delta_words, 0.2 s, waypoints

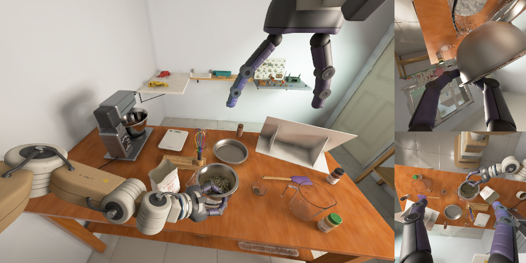R 133 111 229, 0 100 0, -100 0 3, 126, tips 0 -74 146, 0 74 147. L 84 459 241, 77 49 40, -25 -35 90, 0, tips 0 8 145, 0 -5 145. Base. Head 1 38. Camera 725, 0 62 79, 100 0 0

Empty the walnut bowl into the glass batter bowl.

R tipaway 0i500500500 L right 22 up 10 near 2 tipnear 15 ccw 6 tipright 4t500473483i500537471 B500500500
